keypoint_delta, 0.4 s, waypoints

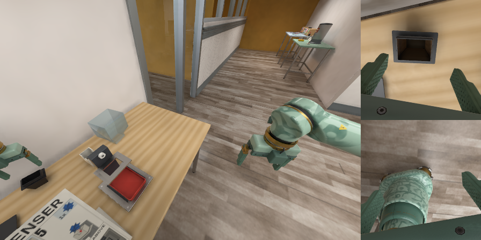R 267 387 214, 0 100 0, 99 0 -15, 110. L -659 486 243, -1 100 1, 80 1 59, 88. Base. Camera 611, 0 66 75, 100 0 0

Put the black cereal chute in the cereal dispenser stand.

R500500500 L481522494489500512514500483 B500500500
